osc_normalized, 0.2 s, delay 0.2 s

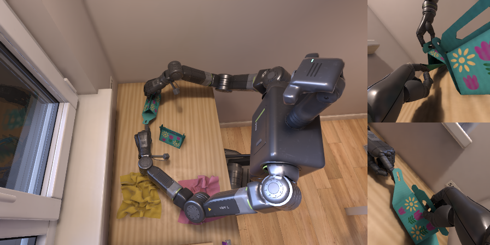R 581 -212 904, 14 1 -99, 88 46 13, 0, tips 18 47 123, 21 62 127, 3 54 124, -12 52 120, -27 83 109. L 579 -30 815, 23 -57 -79, -30 73 -62, 0, tips 33 -78 94, 29 -110 121, 5 -40 64, -10 -38 58, -22 -38 55. Base. Camera 329 373 1861, 5 -44 -90, -98 -19 3

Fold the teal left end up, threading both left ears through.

[0.014, 0.000, -0.046, 0.000, 0.000, 0.000, 1.00, 0.000, 0.000, 0.000, 0.000, 0.000, 0.000, 0.000, 0.000, 0.000, 0.000, 0.000, 0.000, 0.000, 0.000, 0.000, 0.011, -0.077, 0.005, 0.000, 0.000, 0.000, 1.00, 0.000, 0.000, 0.000, 0.000, 0.000, 0.000, 0.000, 0.000, 0.000, 0.000, 0.000, 0.000, 0.000, 0.000, 0.000, 0.000, 0.000, 0.000]
